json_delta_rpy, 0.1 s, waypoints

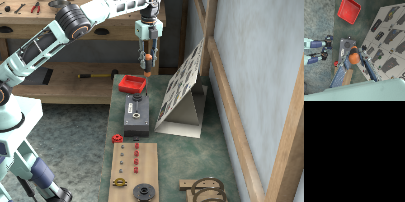R 481 406 241, -1 0 -100, 77 64 -1, 32. Base. Camera 799 -1054 1051, -16 81 -56, 98 22 3

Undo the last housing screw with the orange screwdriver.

{"arm": {"position": {"x": -1.9, "y": -0.7, "z": 0.6}, "rotation": {"roll": -0.2, "pitch": -0.1, "yaw": -28.0}, "grip": 0.00}, "base": {"forward": -0.2, "left": -0.4, "turn_left": 0.0}}
